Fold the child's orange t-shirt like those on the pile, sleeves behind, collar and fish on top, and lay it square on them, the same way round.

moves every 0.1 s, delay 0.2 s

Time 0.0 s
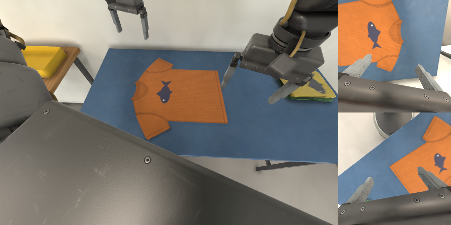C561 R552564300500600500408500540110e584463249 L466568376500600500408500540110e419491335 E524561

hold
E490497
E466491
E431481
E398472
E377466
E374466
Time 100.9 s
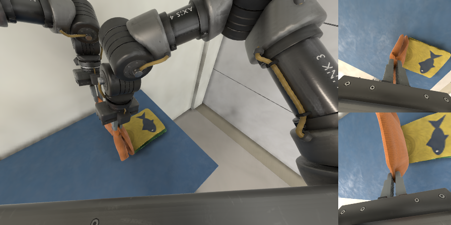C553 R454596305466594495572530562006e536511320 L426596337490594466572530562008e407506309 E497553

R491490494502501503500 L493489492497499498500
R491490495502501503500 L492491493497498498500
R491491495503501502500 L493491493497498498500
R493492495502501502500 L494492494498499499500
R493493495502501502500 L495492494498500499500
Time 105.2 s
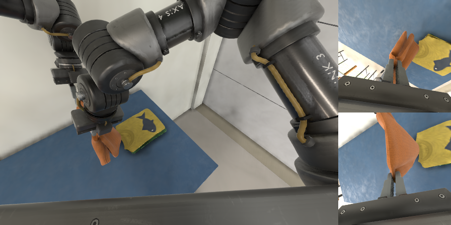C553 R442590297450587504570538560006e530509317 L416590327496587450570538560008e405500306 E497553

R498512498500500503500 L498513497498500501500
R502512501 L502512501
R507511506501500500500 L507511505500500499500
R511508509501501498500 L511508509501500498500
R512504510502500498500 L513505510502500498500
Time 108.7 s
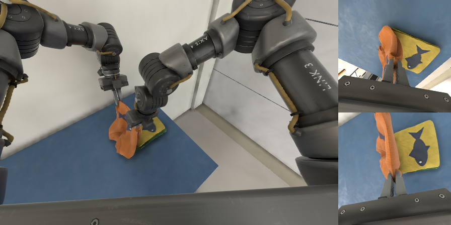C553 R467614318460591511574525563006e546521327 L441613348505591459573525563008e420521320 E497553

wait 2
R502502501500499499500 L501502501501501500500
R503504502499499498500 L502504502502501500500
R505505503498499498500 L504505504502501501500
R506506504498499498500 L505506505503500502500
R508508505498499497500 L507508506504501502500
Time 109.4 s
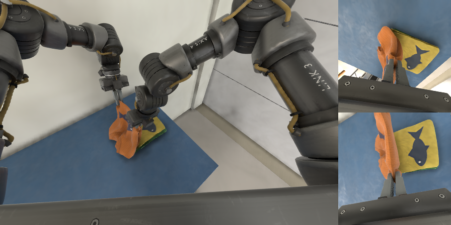C553 R468615318461592510573524564006e546521327 L441614349504592460574524563008e420522320 E497553

R508509505497499496500 L508509507504501502500
R508510505497499496500 L507510507504501502500
R509510505496499496500 L507511508504501503500
R510511507496499496500 L508511509505501503500
R511512507496499496500 L509511510505501503500
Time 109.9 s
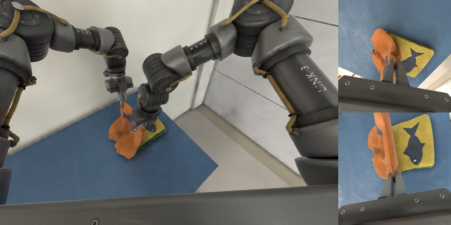C553 R471619321467594505574523564006e548524328 L444619352500594466574523563008e423524321 E497553

R512513507496499496500 L510512509506501503500e507512504
R512513506496498495500 L510513509506502504500e508517505
R512513507496498495500 L509513509506502504500e509514504
R512513507496499495500 L509514510505501503500
R512514508497499496500 L510514509505501503500
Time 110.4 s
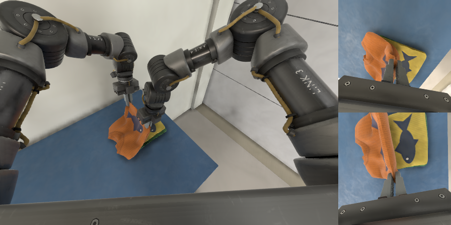C553 R477625324474596497574522564006e549528329 L449625357493597475574522563008e427529323 E497553

R512514508497499496500e499505501 L511514510505501502500
R512515508497499496500 L511514510504501502500
R511514508498499497500 L510515509503501502500
R510514508499499497500 L510514509503501502500
R510514508499500498500 L509514509503500501500e511518502
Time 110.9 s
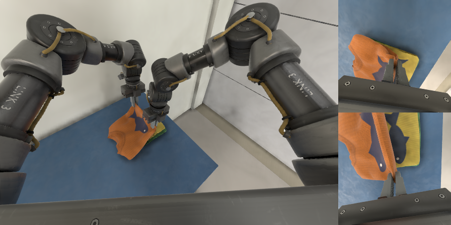C553 R483632328481598491574520564006e549531330 L454632362489598482574520564008e434535325 E497553

R510514508499500498500 L510514509503500501500
R510513508499500498500 L509513508
R509511507 L509511508502501500500
R509510506500500498500 L508510507502501500500
R508509506 L508509506502500500500
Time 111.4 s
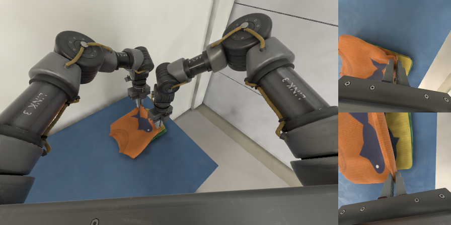C553 R488639332484598489574519564006e550536331 L459639366486598486574520564008e442543325 E497553

R507508506 L507508505502500500500
R506506505500500499500 L506506505
R505505504 L504504505
L503503503
hold
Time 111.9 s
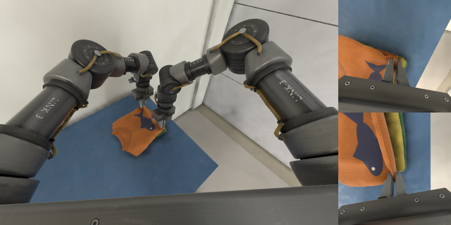C553 R491643335486598489575518564006e551539331 L462643369486598489575518564008e447548325 E497553

hold
hold
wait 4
R499498499500499500500 L498498499
R497496497 L497496497
R496494496500498500500 L496494496500501500500
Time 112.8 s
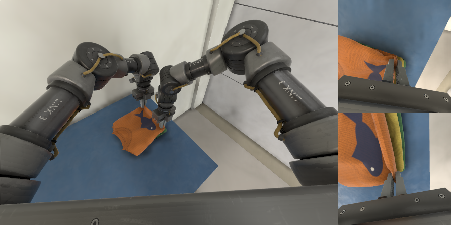C553 R491644336486598489575517564006e551539332 L462644370486598489575518564008e449549325 E497553

R495494495 L495493495
R495492495500498501500 L494492495499501500500
R494491495500498501500 L494491495499501500500
R493490495500497501500 L493491494499502500500
R493490494499497501500 L493490494499502501500
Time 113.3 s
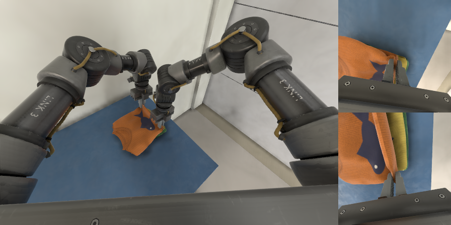C553 R490641334486598489573518566006e550537331 L460641368486598489576518563008e444545325 E497553

R492490493499497501500 L492489493499502501500
R492489493500496501500 L493489493499502500500
R492488493500496502500 L492488493499503500500
R491487493500495502500 L492487493498504500500
R491487493500495502500 L491486492498504501500
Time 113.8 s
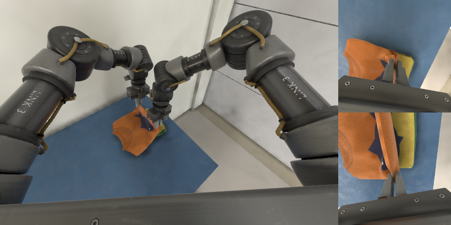C553 R486636331485598487569520570006e548534330 L457636365485598487577520560008e439540325 E497553

R491486492501494502500 L491486492498503501500
R490485492501494503500 L491486491499503500500
R490485492501494503500 L490486491499504500500
R489486491501494502500 L490485491498504500500
R489485491501494502500e493487495 L489485491498504500500
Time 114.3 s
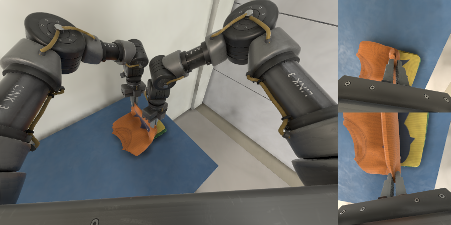C553 R481629327482598487562521576006e547529329 L452629361483598486581522555008e433533324 E497553

R488485491501494503500 L490484490498504500500
R489485491501494503500 L489485489498504500500
R488484490501494504500 L489484489498504500500
R488484491501494504500 L489485489497504500500
R487484491502494504500 L489484490497504499500
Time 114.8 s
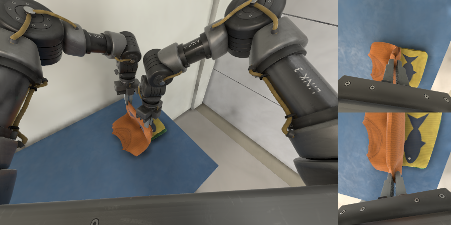C553 R476622323479597487552522582006e545524327 L447622356482597484584523548008e427526322 E497553

R487485490502495504500 L489485489497504499500
R487484489502495504500 L488484489497504500500
R487484490501495504500 L488484488497503500500
R487484490501496504500 L488484489497503500500e491483492
R487485490501496504500 L488484488497503500500e492481491
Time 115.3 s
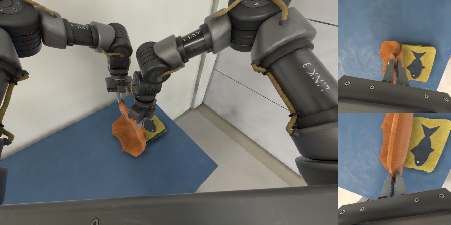C553 R470614318474596487543523587006e544519326 L442614351482597481588524541008e421520319 E497553

R487485489501496504500 L488484488497503500500
R486484489501496505500 L488484488496502499500
R486484489501497505500 L487485489496502499500
R486484490502498505500 L487485489496502500500
R487485490501498505500 L488485489497501500500
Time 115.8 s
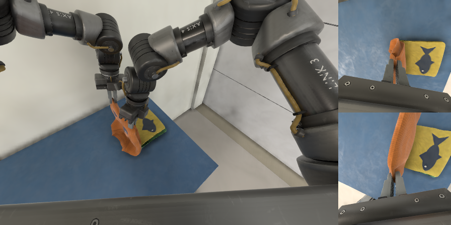C553 R463606313468594487535524591006e543516324 L436606345482596477590526536008e416512315 E497553

R488486489501498505500 L489485489497500500500
R488486490501499504500 L489486489497500500500e495486491
R488486491501500504500 L489487489497500500500e499483490
R488487492500501504500 L490487490497500500500e499484491
R489488492500501504500 L490487491497500500500
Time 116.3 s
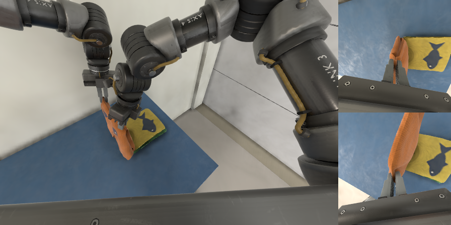C553 R456599308461591488530525592006e542513322 L430599340482594472590527533008e411506311 E497553

R489488492500501504500 L491488491497500500500
R490489493500501503500 L491489492497499500500
R490489493500500503500 L491490492497499500500
R491490493501500503500 L492490493
R492491493 L492491493498500500500
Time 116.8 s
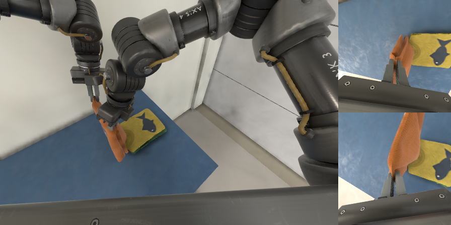C553 R451593304456589489530527592006e540511321 L425593335482593468590529532008e409501307 E497553

R493492494e495492494 L493491493
R493492495500501501500 L494492493
R494493495 L494493494499500500500
R495494495500500501500 L495494495
R496495497 L496495497
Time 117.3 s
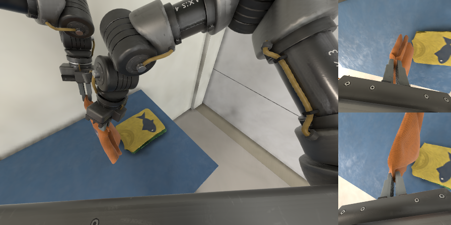C553 R447589301453588490530527592006e538508319 L421589331483592465590529532008e407498304 E497553

R498497498500500501500 L498497498
hold
hold
R500500500
hold
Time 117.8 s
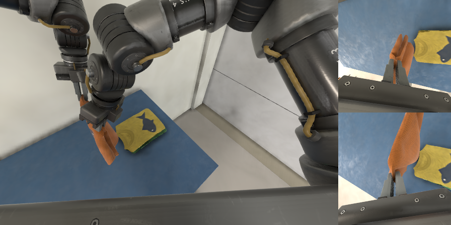C553 R445587299452587490530527592006e537507318 L419587330483592464590529532008e406496303 E497553

hold
hold
L500500500500500499500
hold
hold
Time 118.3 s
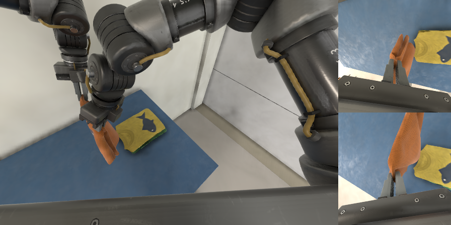C553 R445587299452587490530527592006e537507318 L419587330483592464590529532008e406496303 E497553

hold
hold
hold
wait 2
R500500500501498501500
R499500500501497501500 L500500499499501500500
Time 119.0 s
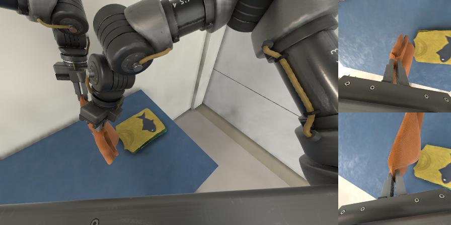C553 R445587299452587490530527592006e537507318 L419587330483592464590529532008e405497303 E497553

R499500500501495502500
R499500500502494503500 L500500498498502500500
R499500500502493504500
R498500499502492504500 L499500498498502500500e507496500
R498500499502491504500 L499501498498502500500e509494499
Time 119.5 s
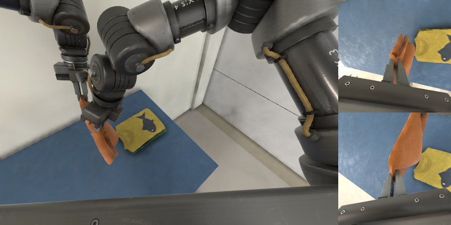C553 R444587299450586488522526594006e538508319 L419587329483591463591529530008e406497303 E497553

R498500499502491504500 L499500498498502500500e509494500
R498500499502491504500 L500500498498502500500e506498501
R497500499502490505500 L499500499498502500500e504499501
R497501499502491505500 L499501498498502500500
R498500500502491504500 L499501498498502500500
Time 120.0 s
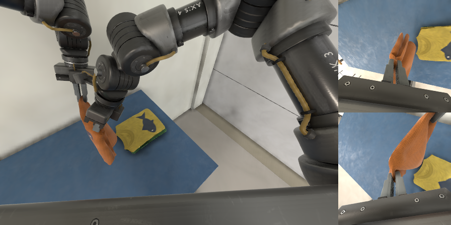C553 R443587299446583483506523597006e540510321 L418587329482590461592530526008e409495303 E497553

R499500500502492504500 L500501498498502500500
R499500500502493504500 L500500499499502500500
R499500499501495503500 L500500499
R499500499501496502500 L500500499499501500500
hold
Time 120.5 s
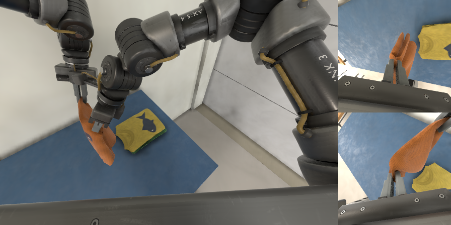C553 R442588299443579478490520598006e542513322 L418588328481589459592531523008e411495304 E497553

hold
hold
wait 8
R499502500499500500500 L499502499
R498505499499501500500 L498505499500500501500
R498507499498503500500 L498508499
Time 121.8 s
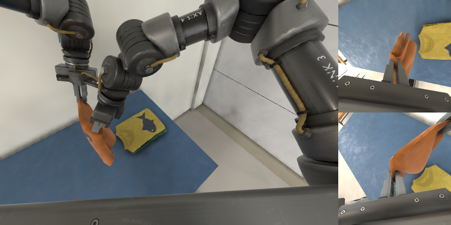C553 R442588299443579477488519597006e542514323 L418588328480589458593531522008e411495304 E497553

R499508499498504500500 L499509499499499501500
R500510501498505500500 L500509500499498501500
R501511502498505501500 L501510501499498502500
R503512502497507501500 L502511503499498502500
R504511504497508501500 L503511504499497502500
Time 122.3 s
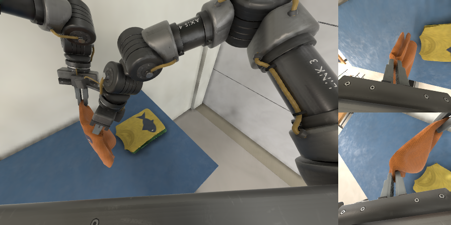C553 R441591299442578478493522597006e541517324 L417592328480588457592532523008e411498306 E497553

R506509505498508500500 L505509506499496501500
R508507507498507499500 L508507507500496500500
R512505509499506498500 L511505509501497499500
R515504512500506498500 L515504511502497498500
R516504513501506497500 L516504513502497498500
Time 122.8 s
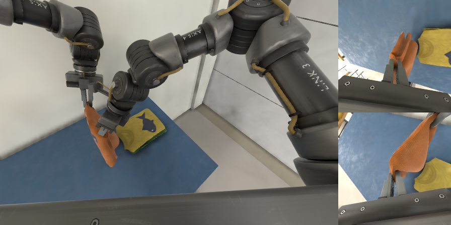C553 R443596301439577482505526596006e544521326 L419597330480587455590535528008e413503310 E497553

R517505513500506497500 L516505514502497498500
R516506513500506496500e509494500 L516507514502498498500
R516507514501505496500e509494500 L516507514503499498500
R516508514501505496500e508496500 L516508514503498498500
R517509513501505497500 L516508514503498498500
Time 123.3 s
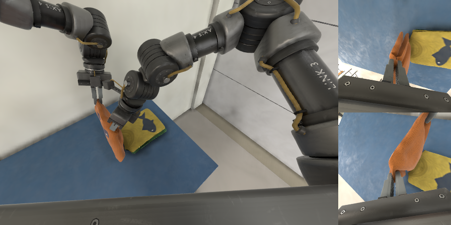C553 R451599307441580488516526595006e549520327 L427599336485589457589531533008e417506313 E497553

R518511513501505497500 L516510514503498498500
R517512513501505497500 L516512513503498498500
R516514513501505496500 L516514513503497498500
R515515512501504496500 L516516513502497498500
R516516512501505497500 L515517513502497498500
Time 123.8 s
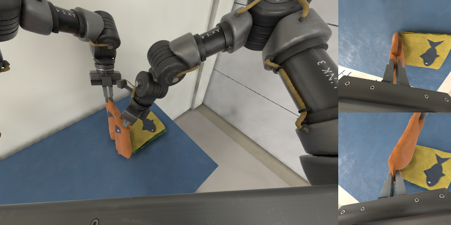C553 R459604314445583495526523594006e554520328 L435604343490591461589526538008e421511316 E497553

R516516513501505497500 L515517512503497498500
R516517513501506497500 L515516512503497498500
R514517511501506497500 L514516511503497498500
R513518510501507496500 L513517511503497499500
R513518510501507496500 L512517511503496499500
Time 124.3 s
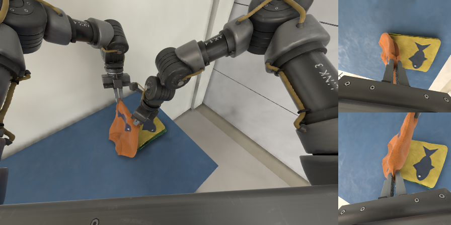C553 R467612320450586500535520592006e557523329 L442612350494593464588522543008e425519320 E497553

R512517510501507496500 L512518511503496498500
R513518509500507496500e499505501 L511518510504497498500e500519505
R513518509500507496500e497505501 L511518510504497499500
R512517509500507496500 L511517510504496499500
R512516509500507496500 L511516510503496499500
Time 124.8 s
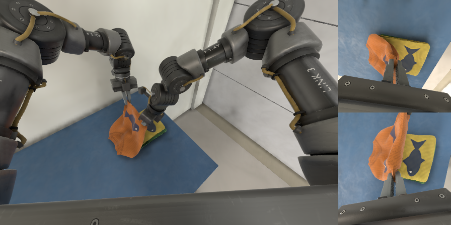C553 R474621326456589507547516587006e557527330 L448621355499595469585517549008e427528323 E497553

R512516508500507496500 L511516509503497500500
R512516508500508496500 L511515509503497500500
R511515508499508497500 L510515509503497500500
R511514508499507497500 L509514509504496500500
R511513507499507496500 L509514508504496500500
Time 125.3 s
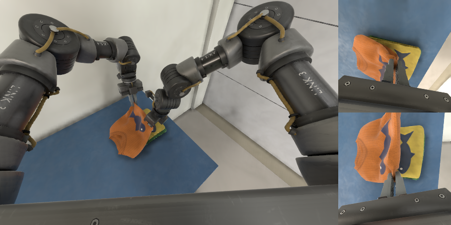C553 R480629330463592512558513580006e556531331 L454630360501597474582514555007e431535324 E497553

R511513506499507496500 L509513508503497500500e504517503
R509512506498506496500 L508512508503497500500
R509512506498505497500 L507511507503497501500
R509511505498505497500 L508511507503497501500
R509510505499505497500 L508510506503498500500
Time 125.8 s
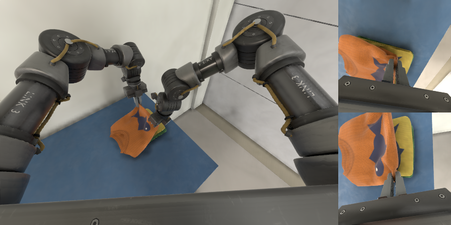C553 R485636334470595513568511573006e556535332 L458637365502598479579511560007e434543326 E497553

R508509504499504497500 L507509506502498500500
R507508504499503497500 L505508505502498500500
R506508504498503497500 L505508505502499501500
R505506503 L504506504502499501500
R504506502499502498500 L504505503
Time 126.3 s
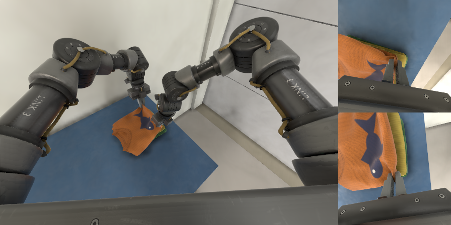C553 R489641336476596513574509567006e555538332 L462642368502599483576509564007e438547326 E497553

R503503501 L502503502501499500500
hold
hold
hold
hold
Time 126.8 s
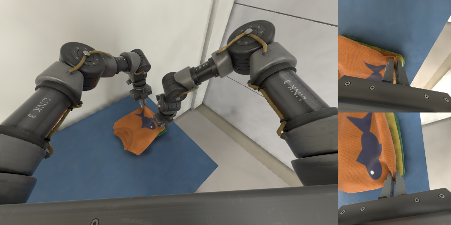C553 R491644337479597512576509565006e555539332 L463644369501599485575509565007e440549326 E497553

hold
R502500499495499499500 L501500500501500503500
R503501499490499497500 L501501501502501506500
R504502498487499496500 L501502502503501509500
R504503497487499496500 L500502502502501509500
R503502498490498496500 L500502501501501507500
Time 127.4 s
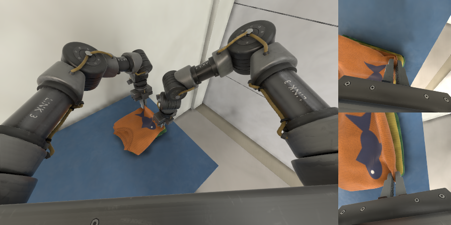C553 R491644337481598506575511565006e555540332 L463644369497599486575511565007e442549326 E497553

R502501499492498496515 L501501501501501504515
R502501500496499497500e493498499 L501501501
R502501501499500498529 L502500502502500500529
R503499503501500498500 L503499503502500498500
R505498504502500498512 L504498504502500498509
